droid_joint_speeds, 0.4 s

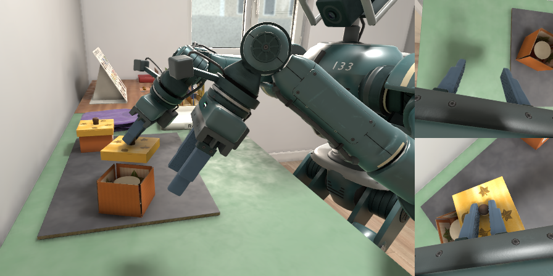R joints 96 9 -89 74 -123 106 104, 592 -88 935, 44 -46 -77, -71 -70 1, 17. L joints 70 33 -42 92 -121 95 19, 597 176 963, 50 -22 -84, -39 -92 1, 60. Torso joints 267. Base. Camera 754 536 1160, -47 -82 -34, -87 49 3

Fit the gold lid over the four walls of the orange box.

[0.00, -0.08, 0.02, -0.14, 0.01, -0.06, -0.03, 0.87, -0.01, 0.05, 0.02, 0.02, 0.03, 0.01, -0.02, 0.45, 0.000, 0.000, 0.000, 0.000]
